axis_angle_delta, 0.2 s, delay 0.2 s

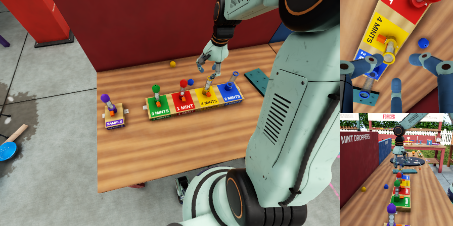R 457 -94 179, 0 0 -100, 100 2 0, 47, tips 0 -32 146, 27 16 146, -27 16 146. Base. Head -14 62. Camera 32 194 685, 46 -11 -88, -24 -97 0

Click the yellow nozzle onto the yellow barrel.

position: 9.1 3.6 -2.5; rotation: -0.06 -1.00 -0.04 2.2; gripper: 4.8; thumb: 0.0 0.0 0.0; index: 0.1 0.0 0.0; middle: -0.1 0.0 0.0
base: 0.0 0.0 0.0
head: 0.1 0.0
